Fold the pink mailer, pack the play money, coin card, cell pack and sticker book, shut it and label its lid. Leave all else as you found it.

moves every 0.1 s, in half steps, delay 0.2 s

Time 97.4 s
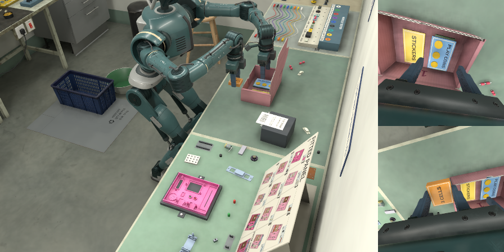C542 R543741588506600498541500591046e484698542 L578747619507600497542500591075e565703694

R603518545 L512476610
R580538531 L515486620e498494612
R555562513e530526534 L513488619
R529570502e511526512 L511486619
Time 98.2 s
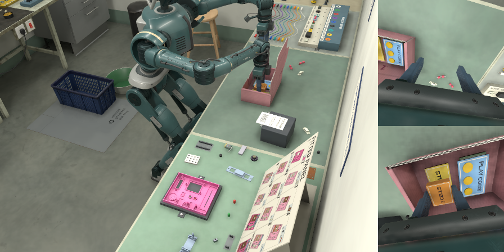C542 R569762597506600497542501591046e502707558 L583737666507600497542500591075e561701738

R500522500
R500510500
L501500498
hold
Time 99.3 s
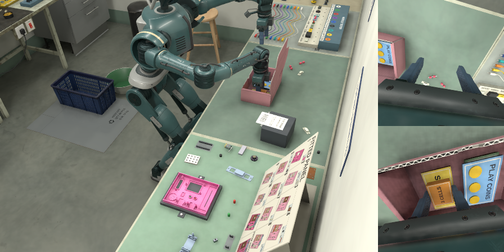C542 R569767597506600497542500591046e502710558 L584736671506600497541500591075e560701742

R500500500
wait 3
R500500500500500500512 L504492489496514501500
L508482477493528502500
L511474468490540503500
R500496500 L513470462489548502500
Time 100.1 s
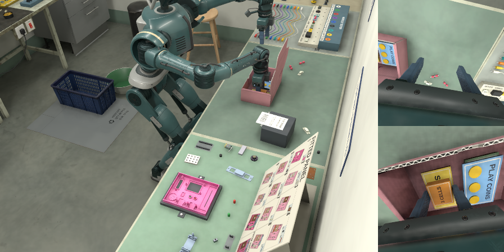C542 R569767597506600497542500591058e502710558 L585734669505600494551503586075e560701740

R498478499 L513470462489550502500
R496456501 L514468460489550502500
R495432502 L516468461487550500500
R493416502500498500500 L518470462485550499500
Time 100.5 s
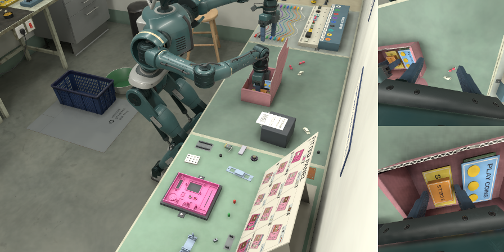C542 R568762597506600497542500591058e502708558 L588728660499599485578510561075e563700734

R489408494503492499500 L523476466485550499500
R483412481503484497500e480456480 L527480467482550498500e509494469
R474428459506470496500 L531482466480548495500e506494472
R468444440508454494500 L534484470479546495500
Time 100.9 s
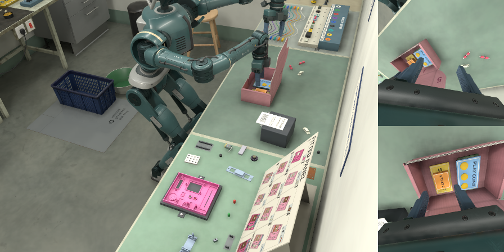C542 R566743596508600498536499593058e500699555 L593722652491596475596515525075e564699726

R465452430510448495500 L539490469475546493500
R463452430511448493500 L542494470473546493500
R463452432509448493500 L543496475474544491500
R465454430509446493500 L541496474474542491500
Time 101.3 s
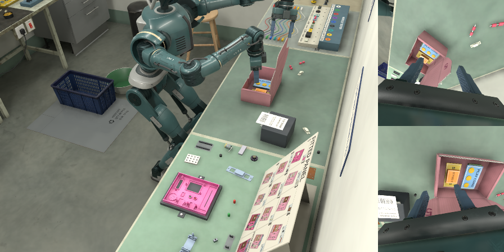C542 R558731582511599509500491600058e487697544 L601719645484591462599512488075e566700719

R476460436510446491500 L537496479475536493500
R490466445509448486500 L529498485483528494500
R508476458510450482500 L516500491491516497500
R525484466511452481500
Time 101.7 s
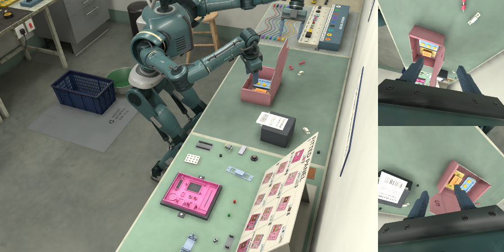C542 R552722568513597522459485590058e478698538 L609719641476584452592503460075e566700710

R537490473511454476500e509504505
R543492479511454474500e518502510
R547494481511454474500
R548498483512456472500
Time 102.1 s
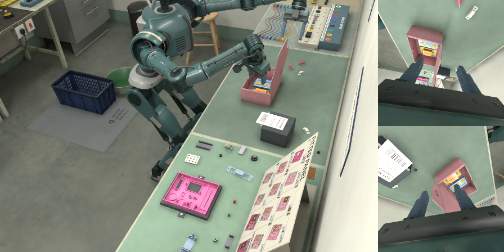C542 R559719561519591536428488568058e480699539 L609719640475584451591502458075e566699708

R543500488511462476500
R531498490508470484500
R517498495503484491500
hold
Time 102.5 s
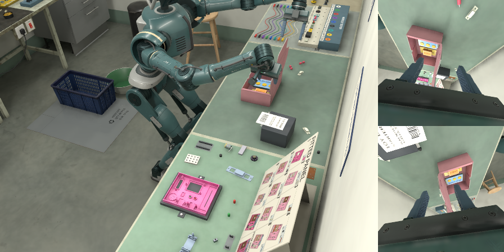C542 R569718558521584550410497544058e488699545 L609719640476584451591502458075e566699708

R501500498
hold
hold
R504512508500500500474 L498510495500500500460
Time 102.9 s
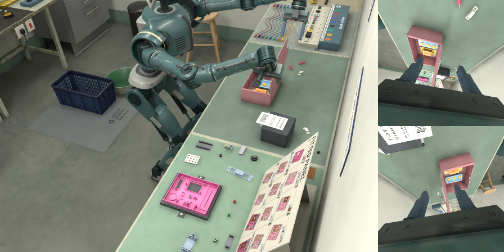C542 R569718558521584550409498542058e489699545 L609719640476584451591502458075e566699708

R505522515 L494522487500500500460
R509532518 L492532480500500500460
R512538521 L491538478500500500468
R510542525 L490540475
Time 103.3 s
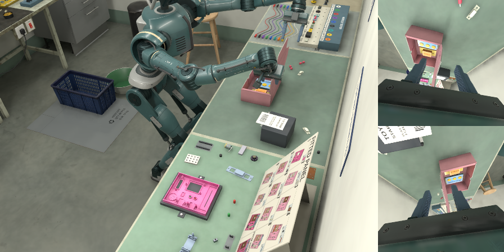C542 R570723560521584550409498542037e489702545 L608723638475584451591502458055e566702708

R510540525 L489540477e502518501
R508534520 L490534480e500514500
R505526517 L493526485e501512496
R504514508 L494514492e500508500
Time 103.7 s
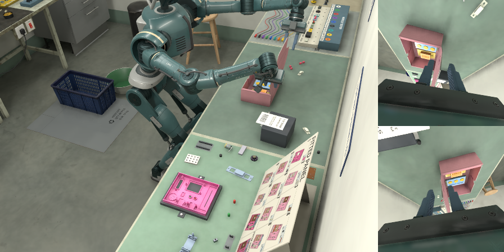C542 R573731566521584550409498542032e489707545 L606731633476584451591502458032e566706708

R501504503
hold
hold
R500500500501500503468 L500500500502500501468
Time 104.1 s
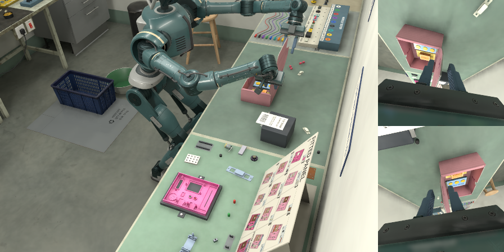C542 R573733567521584550409498542032e489708545 L605733632476584451591502458032e566708708

hold
R500500500500500500500
hold
hold
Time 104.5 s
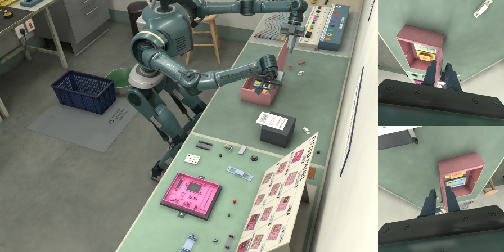C542 R573733567521584550409497542013e490708546 L605733632475584452591503458011e566707708

hold
hold
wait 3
R495500502498512499500 L495500502498486499500
R490500505498526499500 L490500503498472499500
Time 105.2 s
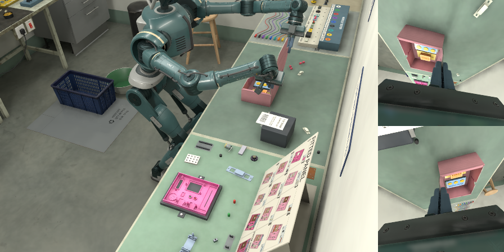C542 R573733567521584550409497542002e490708546 L605733632475584452591503458002e566707708

R486500510498540499500e449504465 L483500505500460500500
R483500513500548500500 L479502505500454500500
R482500515498550499500 L475502504498450499500
R483500517500550500500 L474502501500448500500
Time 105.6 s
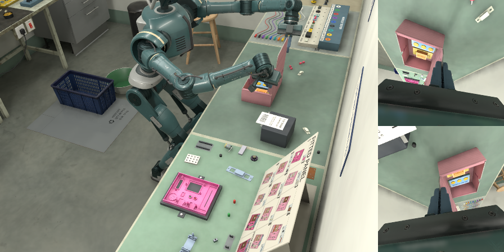C542 R571733568533584543422499562002e480709539 L603733633488584447598501480002e566710720

R487500519500550500500 L475502498500450500500
R489500519500550500500 L476502496500450500500e495488526
R490500522500550500500e489488496 L477502494500450500500
R492498523500550500500e498488499 L478502490500450500500e501490498
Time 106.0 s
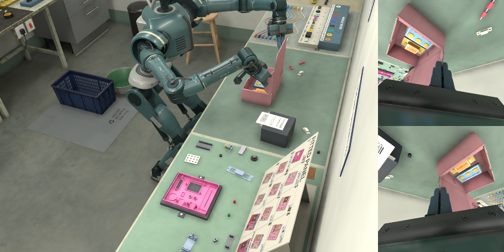C542 R567733572548584526451500587002e472709535 L598733633511584446598499520002e564710729

R494500523500550500500e509482503 L479502488499450502500
R498502525500550500500 L479504486499450502500
R500500523502550501500 L482504485500450500500
R500500523502550501500 L482504485500450500500
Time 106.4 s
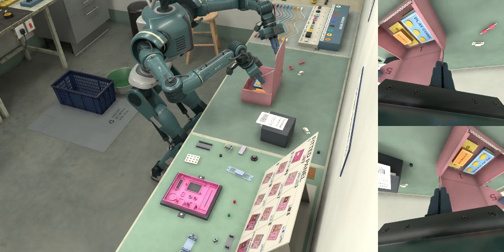C542 R565733576556583505488501599002e474706536 L593733631532583454583499556002e565708727

R502500524500550500500 L483504481498450499500
R504500525501550498500 L485504482498452499500
R504504525500546494500 L485506482495456496500
R498508523496540486500 L482512485491462490500
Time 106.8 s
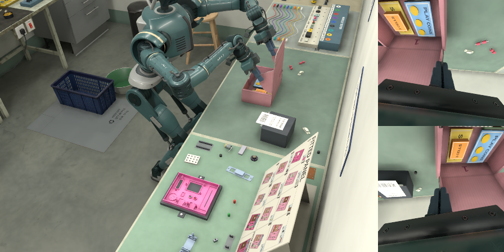C542 R565734581555582484527501596002e483704541 L589733628549582469555499584002e566706716

R490516518490524473500e518504515 L479520495485476476500e500510487
R480526514484506462500e492520493 L475530504484494462500e499520515
R477532511479496458500 L475536510481504457500
R478532509478494460500 L480538510483506458500
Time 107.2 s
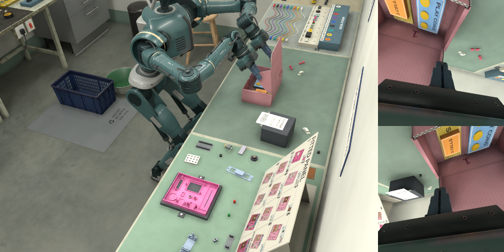C542 R564736585562570465550498586002e486706543 L585736627567570475533502594002e566708713

R482528509480492467500 L485534507487506466500
R487522506483492475500 L489528507492506474500
R494512504491494488500 L492518504498504487500
L497510501501502498500
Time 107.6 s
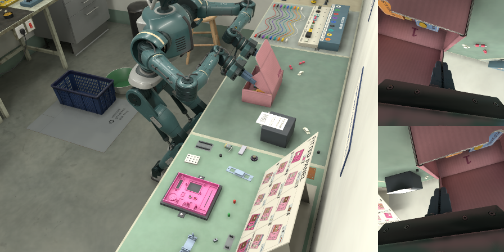C542 R559742587581542459546497589002e483715541 L581742629584542465538503593002e565716717

R503500503499498502500
hold
hold
R500500500500500500500
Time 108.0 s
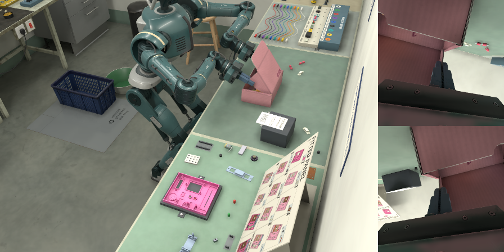C542 R559743587583538459545498589002e483715541 L581743629585538463539503592002e565717718

hold
hold
hold
R500500500500500500500
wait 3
R500500500500500500534
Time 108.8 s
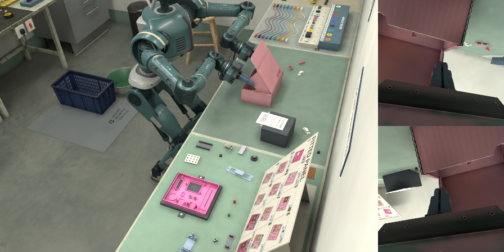C542 R558743587583538459546498589002e483716541 L580743629585538463539503592002e565717718

hold
hold
hold
hold
hold
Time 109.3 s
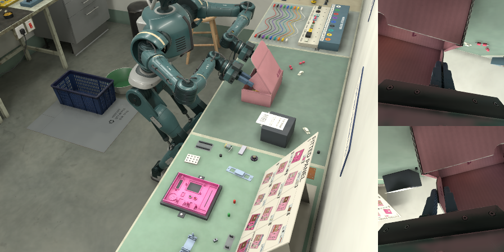C542 R558743587583538459546498589025e483716541 L580743629585537463539503592002e565717718

hold
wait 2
R490494505499498502500
R473486516
R455476524499498502500
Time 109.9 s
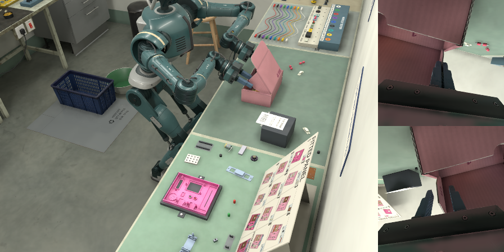C542 R558743587583538459545498589036e482715541 L580743629585537463539503592002e565717718

R438468531e511486506
R443460522495490515500
R464452506485478535500
R481452493479470548500
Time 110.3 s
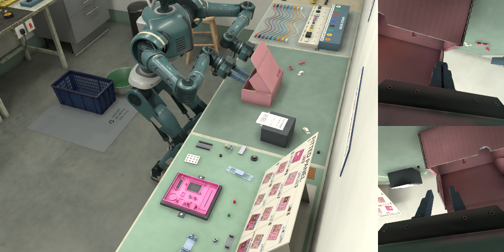C542 R547737593583540461543500590036e483711541 L580743629585537463539503592002e565717717

R492454487479466552500
R498454482479464554500
R500454483479464552500
R504454489480462550500
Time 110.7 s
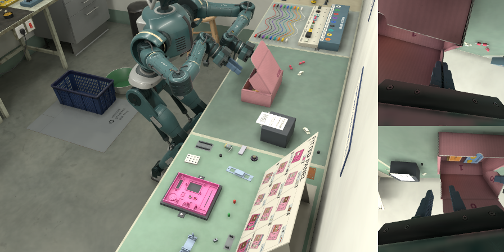C542 R543727591572563471516525595036e476697537 L580743629585537463539503592002e565717718

R512454496481458548500
R527454503485452543500
R540452512485448541500
R547452517487448538500
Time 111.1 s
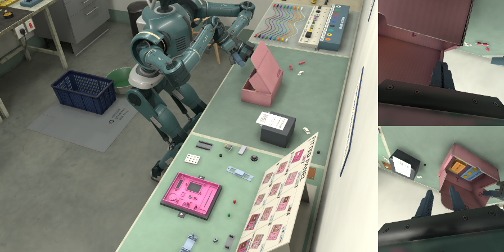C542 R545716589551583479475537589036e478688540 L580743629585537463539503592002e565717717

R550454520489446536500
R555466526492448535500e553456566
R560482534491450533500e555456577
R561502537493456525500e555480573
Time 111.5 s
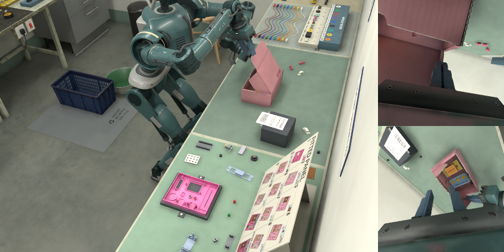C542 R556706593530595489432529567036e491680552 L580743629585537463539503592002e565717717

R555528536497466516500
R534546529499480508500
R509558516499492502500
R491558507
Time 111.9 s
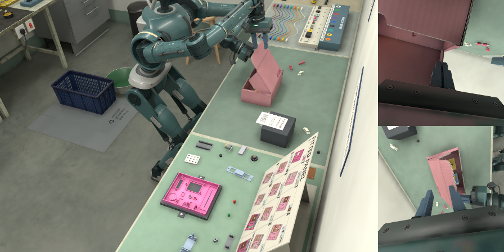C542 R568708601516598492411517543036e501679565 L580743629585537463539503592002e565717717

R481554506
R483558507
R493564502
R508562494
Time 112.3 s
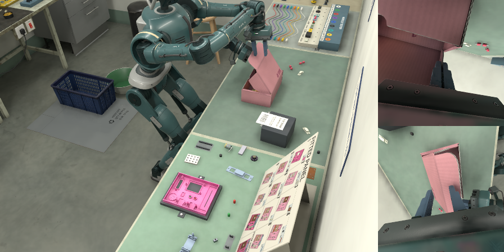C542 R565719604516598493410517541036e501685561 L580743630585537463539502592002e565717718

R520554490e503520497
R526542488
R526538488
R518528491
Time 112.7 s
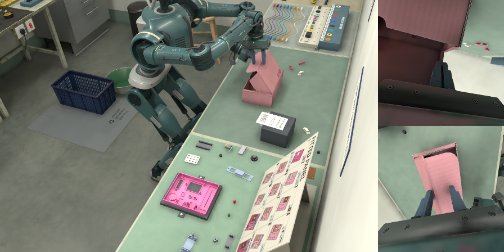C542 R567729603516598493410518541037e501689560 L581743630585538464539502592002e565717717

L497498497
R508520496
hold
hold
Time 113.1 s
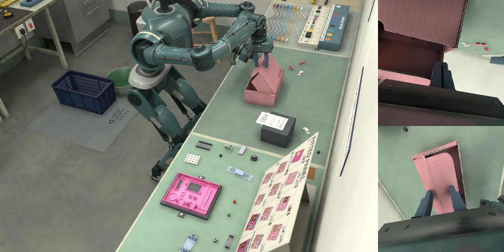C542 R569731602516599493410517541037e502690561 L581744630586538465538500592002e565717717

hold
hold
L503502499500500500500
hold
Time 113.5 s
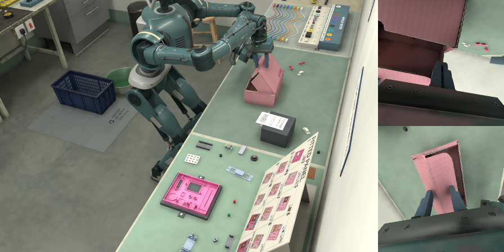C542 R569732602515599493410517541037e502690561 L581744630586538465538500592002e565717717

hold
L500500500
L500500500499500504520
hold
